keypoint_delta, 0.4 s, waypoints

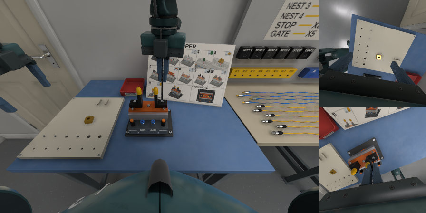R 10 168 320, 0 100 1, 97 0 -23, 4. L -385 187 255, 0 100 1, -1 -1 100, 110. Base. Head 0 43. Camera 1246, 0 68 73, 100 0 0

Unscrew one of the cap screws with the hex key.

R505500496516501512485501487 L500500500499501499502500499 B500500500
